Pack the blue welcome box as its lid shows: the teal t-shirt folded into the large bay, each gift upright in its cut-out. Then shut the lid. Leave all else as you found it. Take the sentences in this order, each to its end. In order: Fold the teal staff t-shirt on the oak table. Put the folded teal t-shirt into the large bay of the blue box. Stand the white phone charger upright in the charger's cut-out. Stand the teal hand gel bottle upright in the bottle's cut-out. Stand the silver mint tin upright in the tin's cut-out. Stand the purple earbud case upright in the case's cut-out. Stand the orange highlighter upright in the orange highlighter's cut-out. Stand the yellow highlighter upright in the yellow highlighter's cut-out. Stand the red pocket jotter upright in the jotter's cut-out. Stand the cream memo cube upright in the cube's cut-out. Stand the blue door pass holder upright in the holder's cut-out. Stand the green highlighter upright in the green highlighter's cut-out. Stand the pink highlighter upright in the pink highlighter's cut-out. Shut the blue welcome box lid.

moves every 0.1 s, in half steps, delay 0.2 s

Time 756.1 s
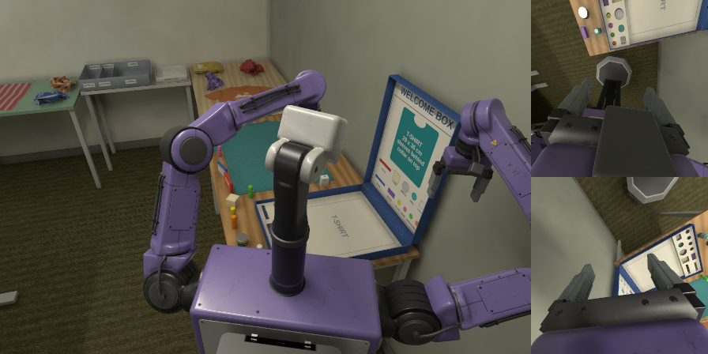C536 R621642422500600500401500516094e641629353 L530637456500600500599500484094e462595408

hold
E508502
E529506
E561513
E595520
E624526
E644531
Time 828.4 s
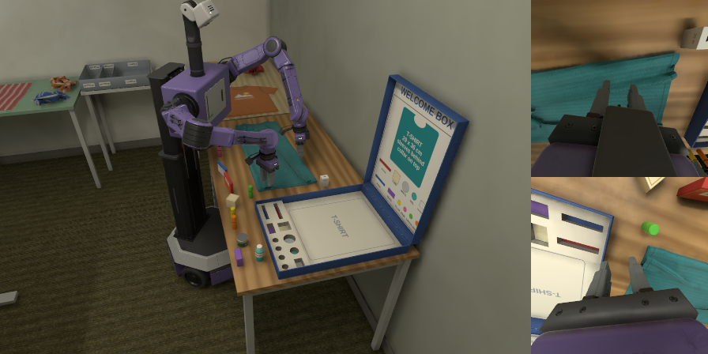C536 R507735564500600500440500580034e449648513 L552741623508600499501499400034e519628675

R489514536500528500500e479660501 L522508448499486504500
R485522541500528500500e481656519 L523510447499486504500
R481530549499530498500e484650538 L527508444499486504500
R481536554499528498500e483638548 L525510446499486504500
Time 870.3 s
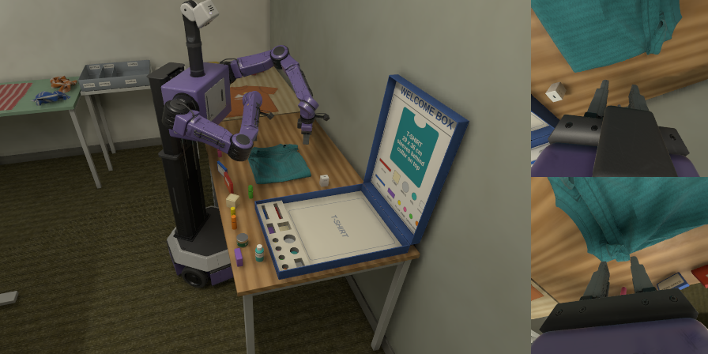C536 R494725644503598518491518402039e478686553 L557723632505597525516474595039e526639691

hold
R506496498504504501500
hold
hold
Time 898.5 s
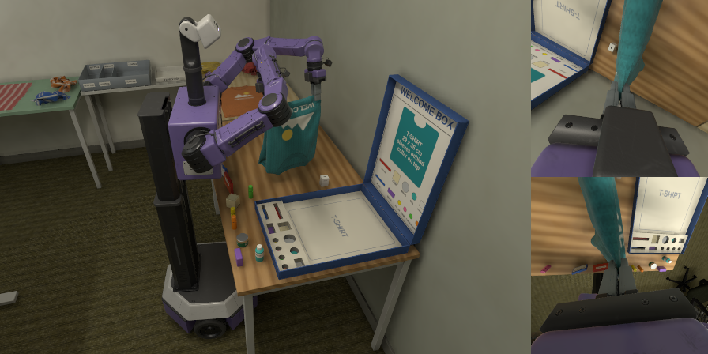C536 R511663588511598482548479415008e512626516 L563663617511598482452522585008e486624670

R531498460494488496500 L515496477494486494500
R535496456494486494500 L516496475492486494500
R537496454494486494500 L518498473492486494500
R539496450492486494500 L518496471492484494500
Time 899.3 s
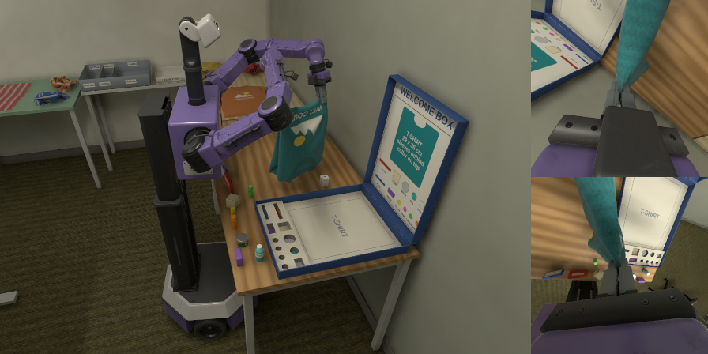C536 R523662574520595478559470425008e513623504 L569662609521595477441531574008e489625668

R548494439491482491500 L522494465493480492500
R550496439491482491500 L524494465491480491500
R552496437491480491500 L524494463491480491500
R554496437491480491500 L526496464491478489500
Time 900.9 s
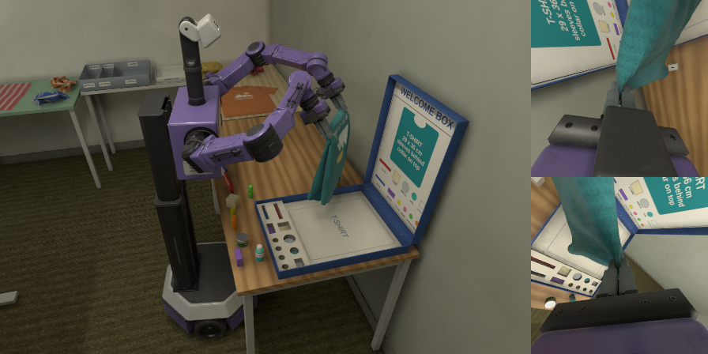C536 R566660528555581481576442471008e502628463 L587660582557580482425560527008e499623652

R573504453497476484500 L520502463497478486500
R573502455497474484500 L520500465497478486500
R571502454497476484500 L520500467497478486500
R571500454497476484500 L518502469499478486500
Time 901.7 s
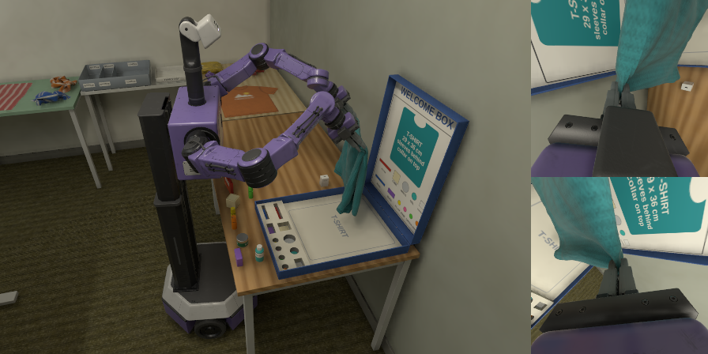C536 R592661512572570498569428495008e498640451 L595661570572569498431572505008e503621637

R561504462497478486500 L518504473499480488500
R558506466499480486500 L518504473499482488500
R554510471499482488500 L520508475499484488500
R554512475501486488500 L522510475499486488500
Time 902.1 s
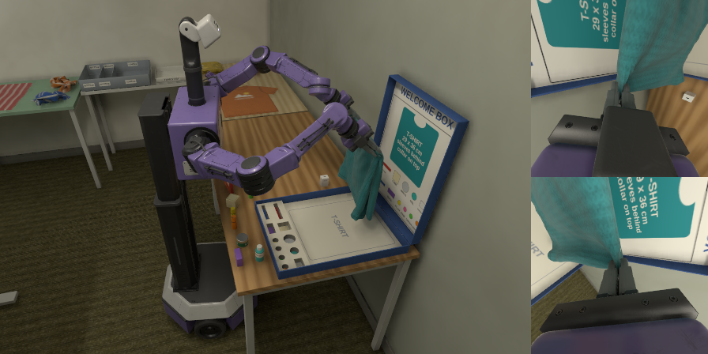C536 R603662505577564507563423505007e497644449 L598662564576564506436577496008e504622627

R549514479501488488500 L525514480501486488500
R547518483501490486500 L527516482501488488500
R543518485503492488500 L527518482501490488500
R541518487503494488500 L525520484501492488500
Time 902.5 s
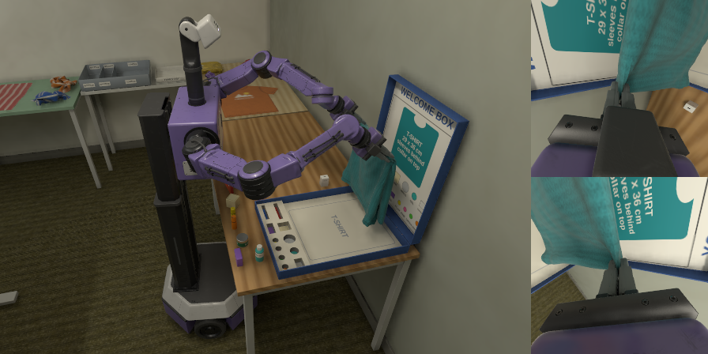C536 R612665501580558513557419509007e498647449 L602664560580559513442581491008e506625618

R537516488503494490500e514526507 L525518486503492488500
R533514490501494490500e512520507 L523518487503492490500
R529514490501494492500e512520507 L521514487503494490500
R525510492501494492500e510510507 L517512489501494492500
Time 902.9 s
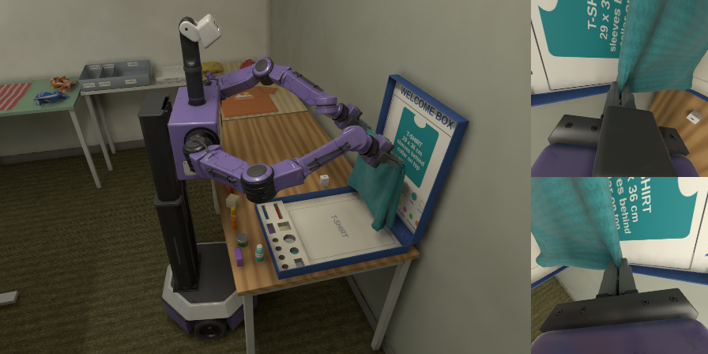C536 R619668499583553517552415510007e500651450 L607668557583553517448585489008e507630611

R516506495 L510506493
hold
L500500500500500498500
L498498502
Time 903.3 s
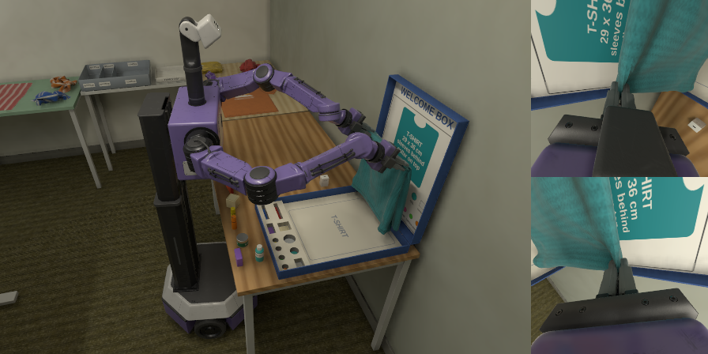C536 R623670497584550520549413511007e501653451 L609670556584550520451586488008e507633607

hold
hold
hold
hold
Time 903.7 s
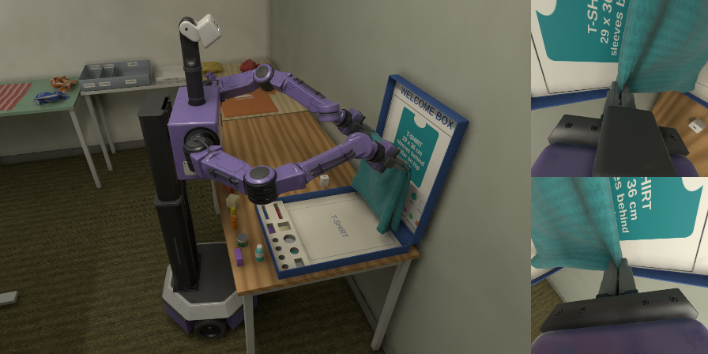C536 R623670497584550520549413511007e501653451 L609670556584550520451587489008e507633607

hold
hold
hold
hold
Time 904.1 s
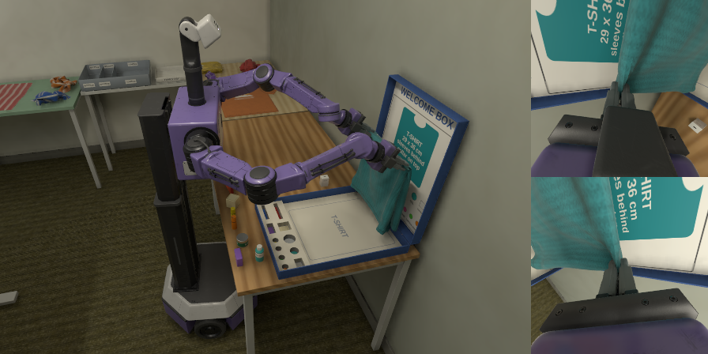C536 R623670497584550520549413511007e501653451 L609670556584550520451587489008e507633607

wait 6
R506504500500500498500 L506502500
R512508503 L512508503500500498500
R518514503500500498500 L518512503
R522516503500500498500 L522516503500500496500
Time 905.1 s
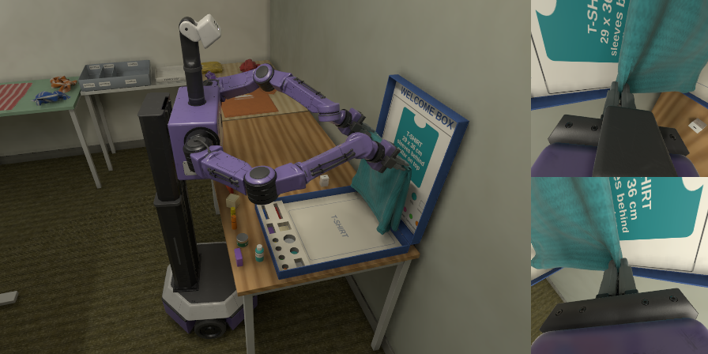C536 R623670497585550520548413511007e501653452 L610670556584550520451587489008e507634607

R526518504500500496500 L526518504
R528520504 L528520504502500496500
R526524504502500496500 L526524504502500496500
R520530501502500496500 L520530503
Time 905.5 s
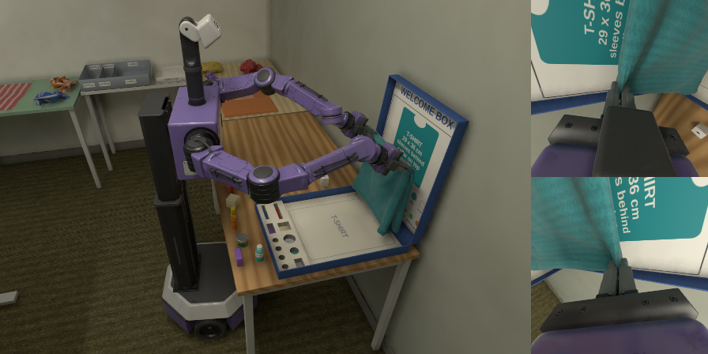C536 R628673498585549520547413511007e504654455 L614673556585549520453587489008e508639604

R510536501 L510536501500500496500
R502542498 L502542500
R492546499 L492546497
R486546497 L486548497e507518512
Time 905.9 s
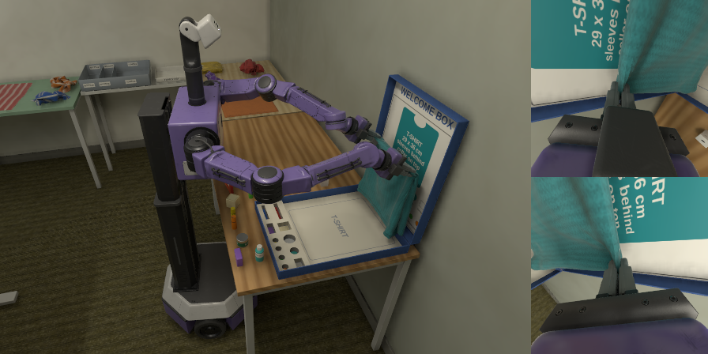C536 R631679498586547520546412510007e506657456 L617679557586547520454588490008e509644603

R476546494 L476546496500500502500e509516521
R468542492498500502500 L468544494e510516525
R462542492 L462542494498500504500e510512525
R458538491500500504500 L458538491e511512523
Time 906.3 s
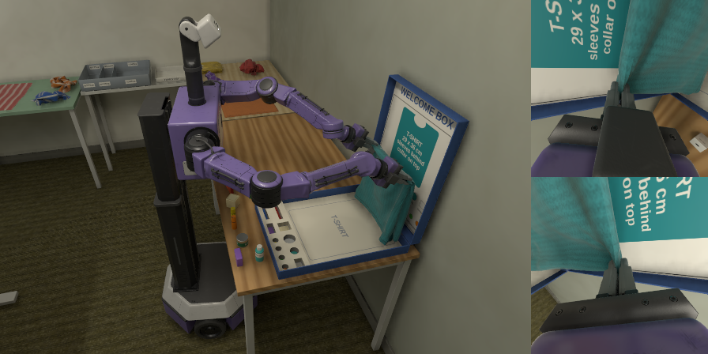C536 R628687498586547520546412510007e503660453 L615687556586547520454588490008e510646605

R456538491 L458538491e509514521
R456538491500500504500 L457540489500500502500e507518520
R458538491 L458538491500500504500e507520520
R460538491498500502500 L458536491e507522516
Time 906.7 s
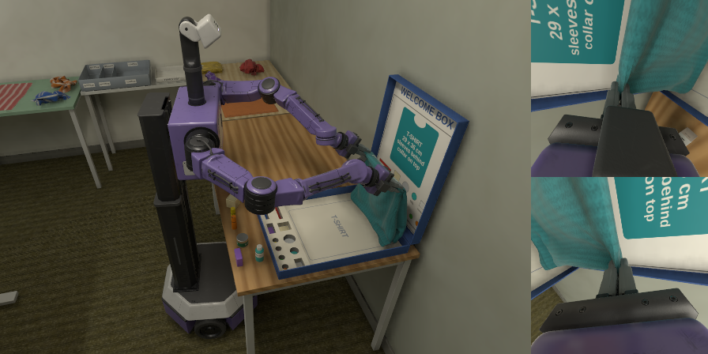C536 R621695496585549520548413511007e498662448 L607695554585549519453587489008e512649610

R460536491498500502500 L460534491e505524516
R460532491 L460534491500498502500e505532512
R462532492500500504500 L462532492e503530512
R464530492 L464530492500500504500e503530514
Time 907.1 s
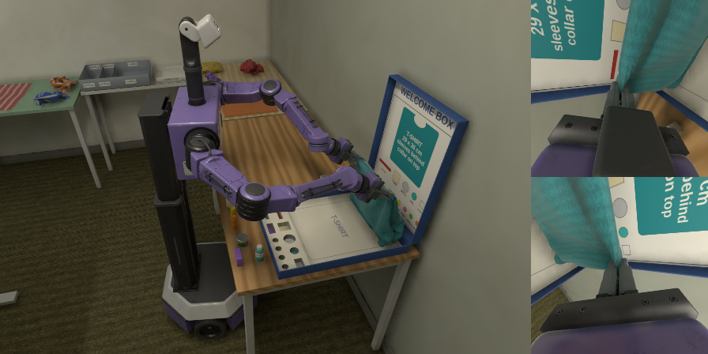C536 R614701494584550519549413512007e493664444 L600701553584550519451587489008e513653613

R466528492 L466528494
R468526492500500502500 L468526494e504522506
R472524494 L472524494e502520504
R476520494500500502500 L476522494498498502500e500524504
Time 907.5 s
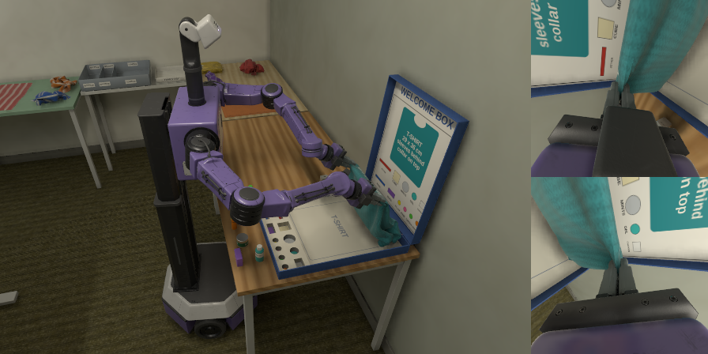C536 R607707493584551519550414511007e489665441 L594707551583552519449586489008e514658615

R478518497 L480518497e500518506
R482514495 L482514497e500516504
L488508497500500500500
hold
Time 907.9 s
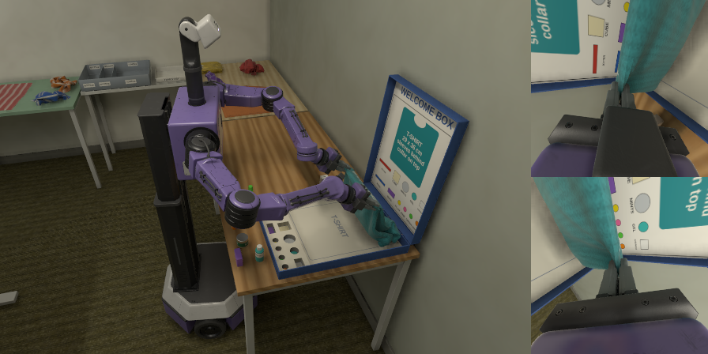C536 R603710492583552519551415511007e486665440 L590710550583553519449585488008e514661615

hold
hold
hold
hold
hold
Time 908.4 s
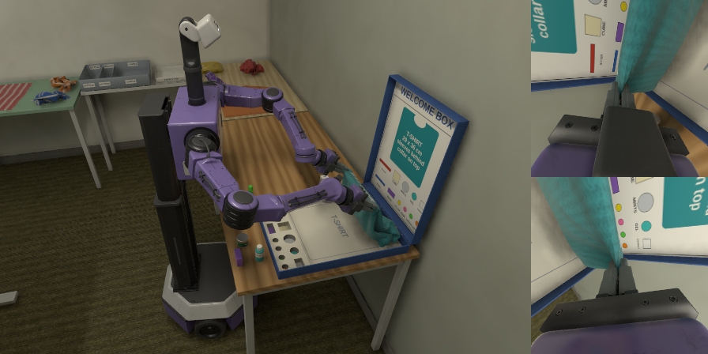C536 R602711492583552519551415511007e486665439 L589711550583553519449585488008e514662615

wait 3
R492504499 L492504499
R486510497498500502500 L486510499e500512504
R478516497 L478516497e500522504
R474518496 L476518496500500502500e500522504
R470522494 L470522494e500518500
R466524492 L466524494e498522504
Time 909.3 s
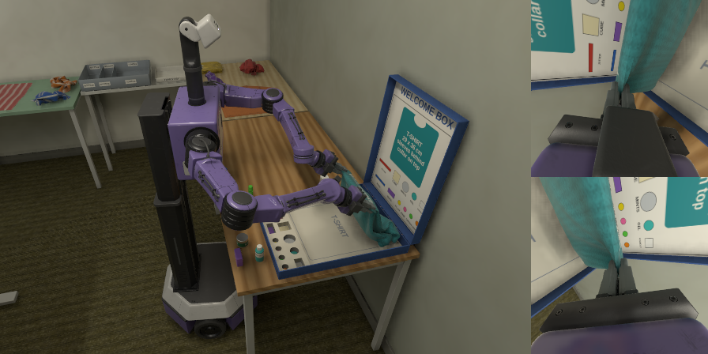C536 R600713491582553519552415512007e484666438 L586713550583553519448585488008e514664616

R464526492500500502500 L462528492e498526500
R460528493 L460528491500500502500e496528504
R458530493 L458532493e496530502
R456532491500500502500 L456532491e494534504
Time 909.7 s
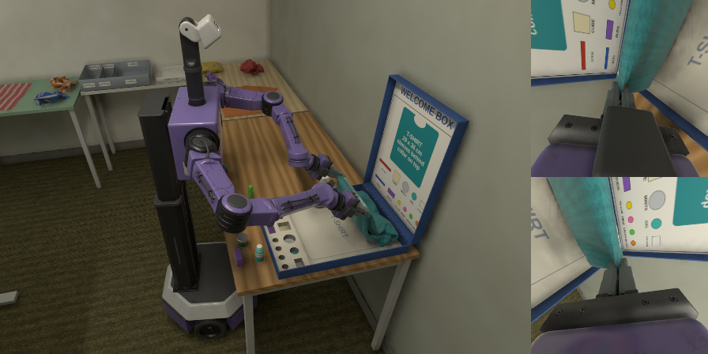C536 R595717490582554519552416512007e480666437 L581717548582554519448584488008e513667616

R454534491 L454536493500498502500e492540499
R453536489500500502500 L452536491e492538498
R450536491500500502500 L450536491498500502500e492534497
R451536489 L449536489498500502500e490536497
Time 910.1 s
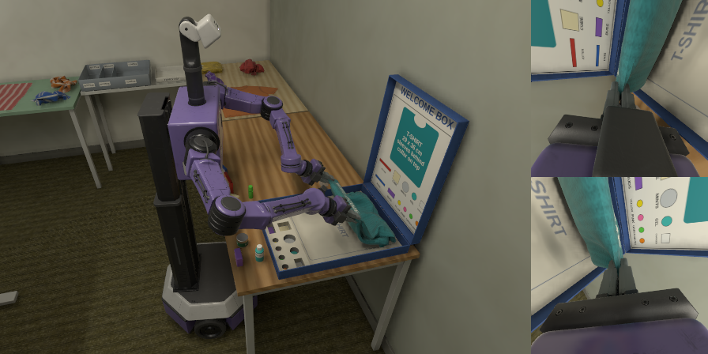C536 R587723488582555519553416512007e475666435 L574723547582555519447584488008e513673617

R449536489500500502500 L449536489e490532495
R448534491 L449534489e489534491
R449534489 L451534489e489532491
R451534489500500502500 L451534489500500502500e486534493
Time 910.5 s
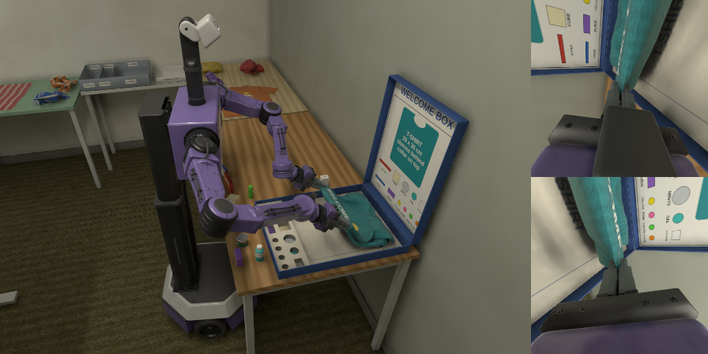C536 R577730486581556519554417512007e468666432 L564730545581556519446583487008e510681616

R450532491 L450534491e487532491
R452532491 L452530491e487532491
R454530491 L454530491e485532491
R459528489 L456528491e487528491
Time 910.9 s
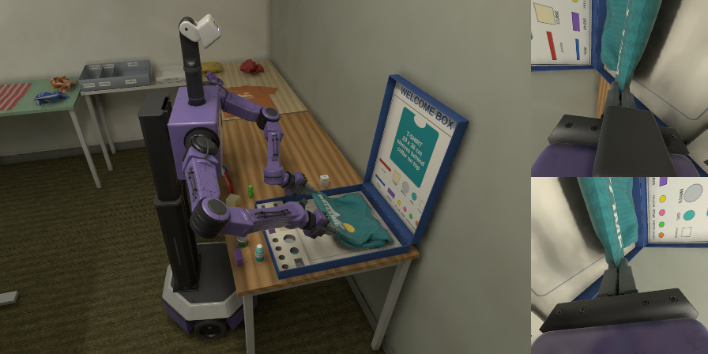C536 R568736484581556519555417512007e463665431 L555736543580557519445582487008e508687614

R460526491498498502500 L458526491e487524489
R462524492 L462524492500500502500e487522491
R464522492 L466522492e486524493
R468520494 L470520494e486522493
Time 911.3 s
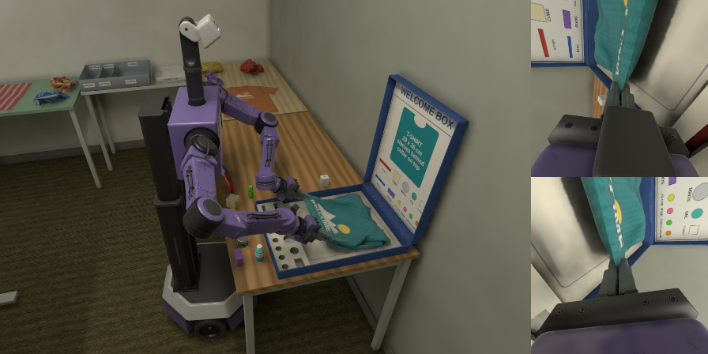C536 R561741483580557519555418513007e460664430 L547741541580557519445582487008e506692613

R474516494 L474516496e488518493
R480512495 L478512497
R486510497 L486508497
hold
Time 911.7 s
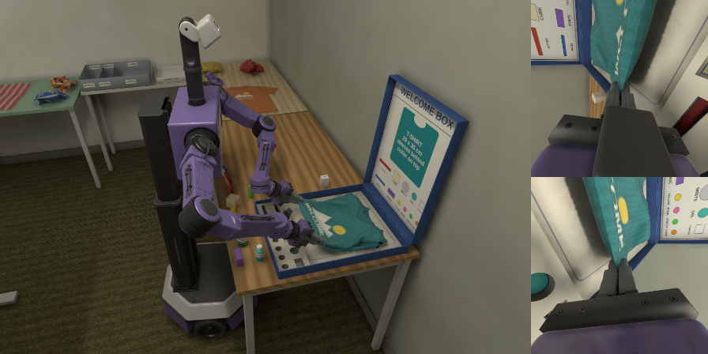C536 R556744482580557519555418513007e458663430 L542744540580557519444582487008e504694612

L500500500
hold
hold
hold
hold
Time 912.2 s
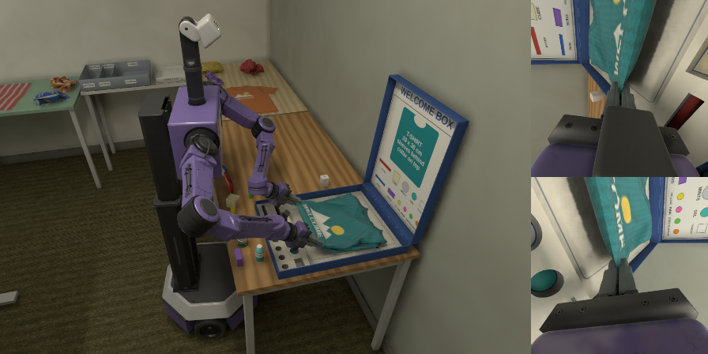C536 R554745481580557519556418513007e458663430 L541745540580557519444582487008e503695611

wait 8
R498504500 L496506500
R496510500 L494512500
R494516500 L492516498
R492516497 L494514498e490518499
L494510500
R496506500
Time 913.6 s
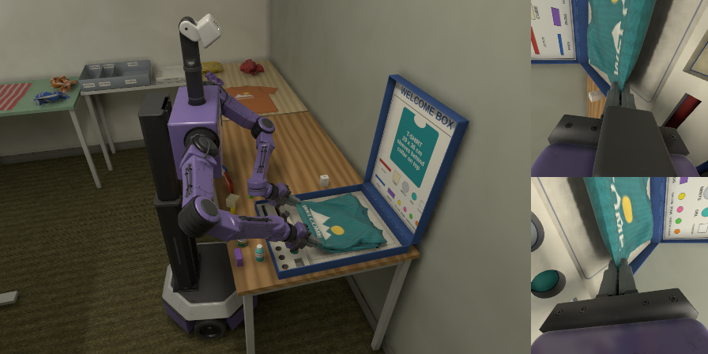C536 R554747481580557519555418513007e458663430 L540747540580557519444582487008e502697611

hold
L500500500
hold
hold
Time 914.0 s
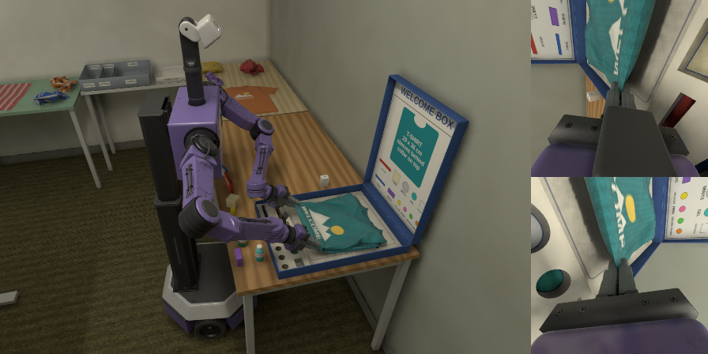C536 R553748481580557519556418513007e458664430 L540748540580557519444582487008e502698611

R500496500500500500515 L500498500500500500515
R500494500500500500526 L500496500500500500526
R500492500 L500494500
R498494500 L498494500
R492490499 L492490499
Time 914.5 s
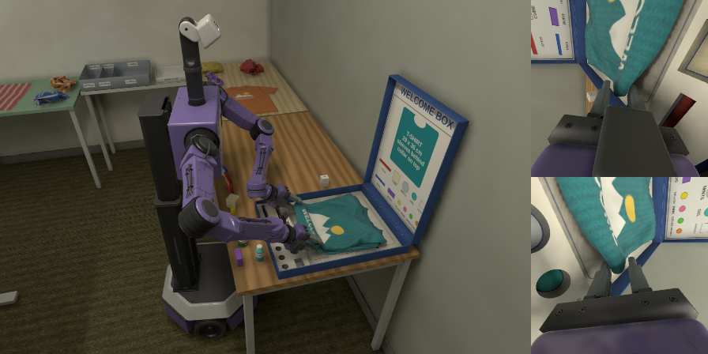C536 R553748481580557519556418513033e458664430 L540748539580557519444582487034e502698611

R484486497 L484486497
R476482494 L476482494
R470480492 L470480494
R468476494 L466478494
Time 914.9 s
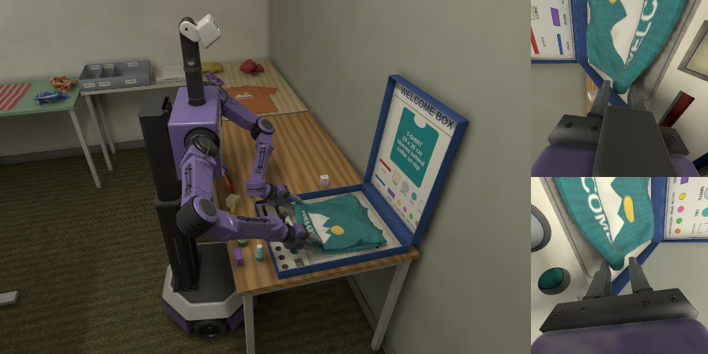C536 R551746481580557519556418513033e455662430 L538746539580557519444582487034e503696610

R466474494 L466476494
R466474492 L466474492
R466474492 L466472492
R470464494 L470464494
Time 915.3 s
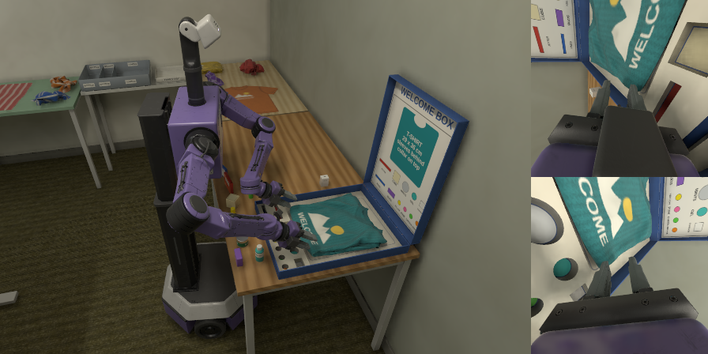C536 R546742480580557519556418513033e450659430 L533743538580557518444582487034e504694609

R474452494 L474452494
R482438495e459452509 L480438497
R486430497 L486430497
R492432499 L492432499
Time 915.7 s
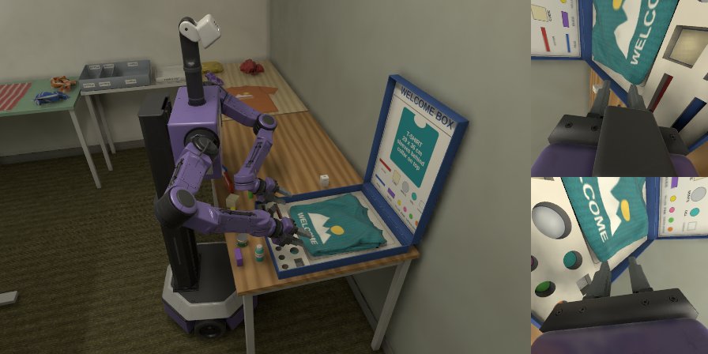C536 R540735478580557519556418513033e440651431 L527735536580557518444582487034e506686605

R498440502 L496440500
R500462500 L500462500
hold
hold
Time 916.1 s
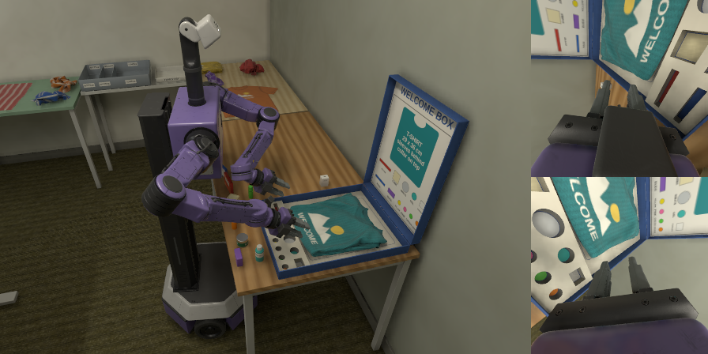C536 R539723478580557519556418513033e436643433 L525723536580557518444582487034e509677604

L500500500
hold
R502498502 L500500502
R505498510500500502500 L501498512500500504500
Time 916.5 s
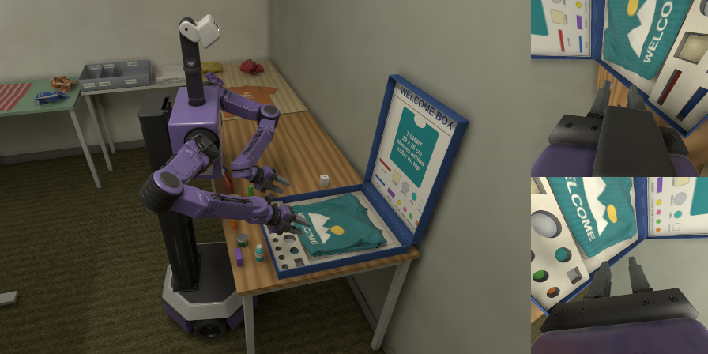C536 R539722478580557519556418513033e436643433 L525722536580557519444582487034e509677604

R511498521500500504496 L505496522497500508500
R516498531500500506500 L506496534497500512500
R522496539498500508496 L509496543497500514500
R525494546497500510500 L509496549497500516500
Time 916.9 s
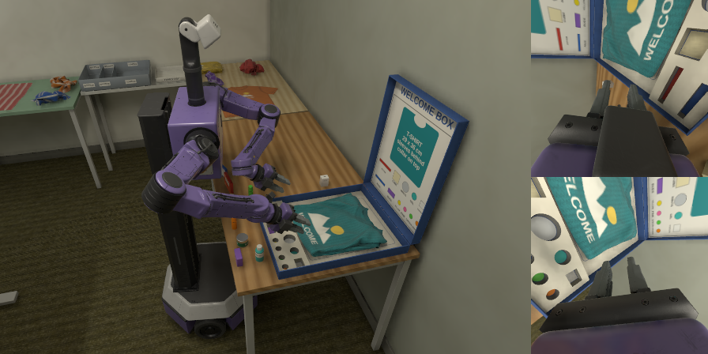C536 R541722481579559519557419513029e439643432 L526722539578561518441580486034e510678608

R527494550497500510495 L509496555495500518500
R529494556497502510500 L508496561495500520500
R532492560497500512495 L510494567495500522500
R534492564497500512500 L512492571494498524500
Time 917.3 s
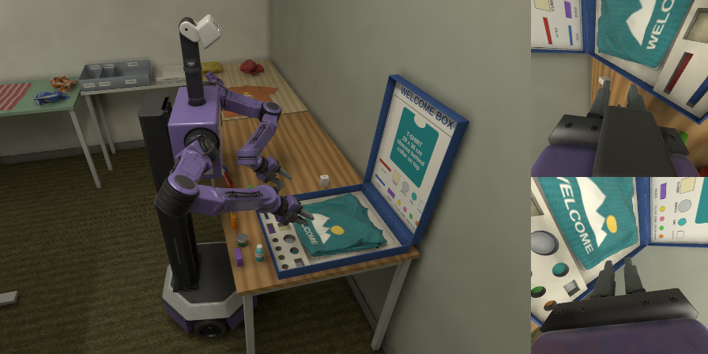C536 R545721489575563517562423514020e448646431 L527721549571569516433572485034e511680621

R536490566497500514495 L511492573494498526500
R538492571497500514500 L511492577494498526500
R539492575497500514497 L511492579494500528500
R541494577497500514500 L513492583494500528500
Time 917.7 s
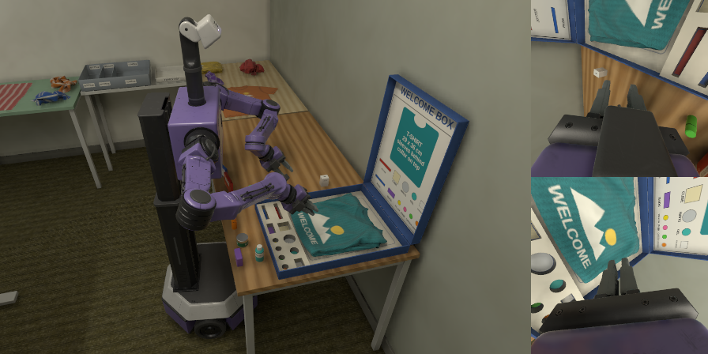C536 R551720499571569516567428515010e457656430 L529720560561578514424562482034e510683633

R541496577495500514500 L511492585494500530500
R545504577495500514500 L511490587494500530500
R547512577497500512500 L506490589494500530500
R551520577497500510500 L500494590494500526500
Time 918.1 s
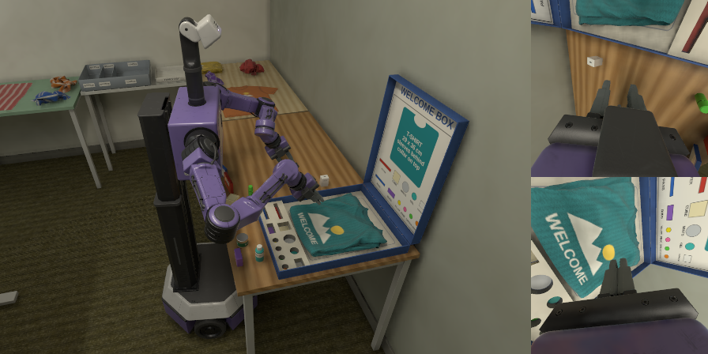C536 R559719514563576515574435517005e477678437 L531718576544589510413545480034e503688653

R551526577498500508500 L494498594497498522500
R551530577498500508500 L486500593497498518500
R551530575498500508500 L480502593497500516500
R553530574498500508500 L476504593497500516500
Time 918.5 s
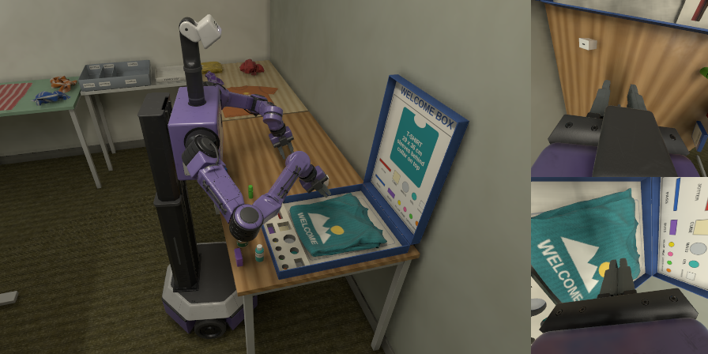C536 R568723526559580514578440518005e489685447 L531717591531595507408532479034e496689663

R553530574499500508500 L476504593497500514500
R552530571499500508500 L476504591497500514500
R550530569499500508500e545516581 L476506587499500514500
R548528567499500508500e539514583 L477504585499500514500e430464558
